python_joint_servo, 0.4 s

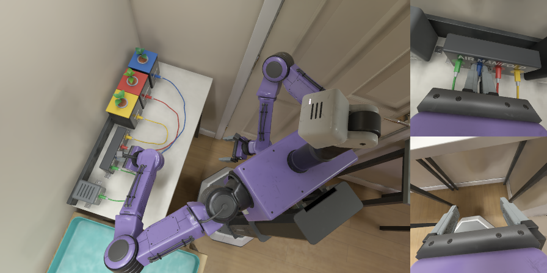R joints 99 -10 33 132 -18 80 114, 261 25 819, 47 49 -74, 72 -70 0, 94. L joints 105 93 43 131 -6 83 79, 433 446 908, 54 48 -69, 66 -75 0, 12. Torso joints 795. Base. Camera 70 362 1967, 24 -24 -94, -52 -85 8
right.servo_j([1.732, -0.176, 0.568, 2.309, -0.307, 1.390, 1.987])
right.gripper.move(0.094)
left.servo_j([1.835, 1.615, 0.755, 2.279, -0.098, 1.453, 1.382])
left.gripper.move(0.012)
torso.move(0.795)
base.move(0.000, 0.000, 0.000)

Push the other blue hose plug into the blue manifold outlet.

right.servo_j([1.733, -0.173, 0.572, 2.300, -0.294, 1.372, 1.985])
left.servo_j([1.833, 1.594, 0.751, 2.232, -0.105, 1.416, 1.412])
left.gripper.move(0.000)
